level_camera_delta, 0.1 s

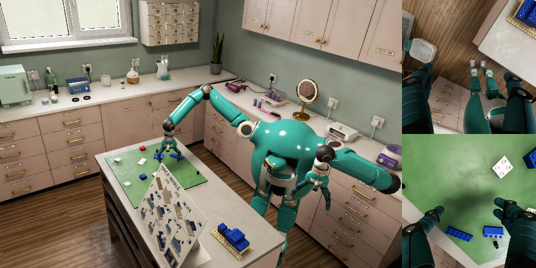R -141 1020 1432, 0 100 0, -100 0 -4, 92, tips 0 -55 145, 12 54 147, -12 54 147. L 512 839 929, -1 100 0, -89 -1 46, 126, tips 0 75 145, 12 -74 147, -12 -74 147. Base. Camera 1105, 3 50 86, 100 -5 0

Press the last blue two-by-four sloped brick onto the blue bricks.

R465502553501507500501t500500500i500501500m500500500 L500500500500500500500
